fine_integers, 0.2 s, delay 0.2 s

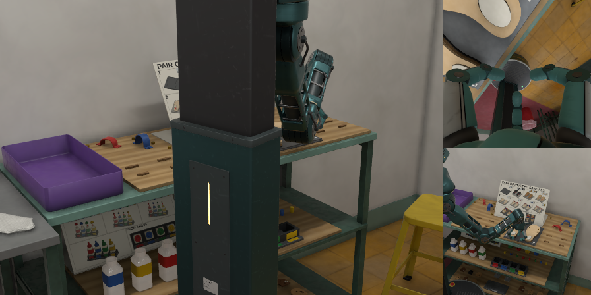R 483 178 71, -5 -10 -99, -11 -99 10, 47, tips 0 -32 136, 28 16 136, -27 16 136. Base. Camera -1049 -797 636, 72 62 -32, 65 -76 -1
48335,17772,7136,30334,-1743,-634,4655,0,-3158,13623,2757,1592,13598,-2712,1566,13632,0,0,0

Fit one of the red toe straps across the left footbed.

47811,17336,7183,30168,-2537,-702,4684,0,-3152,13621,2722,1583,13618,-2703,1537,13621,-2,0,0
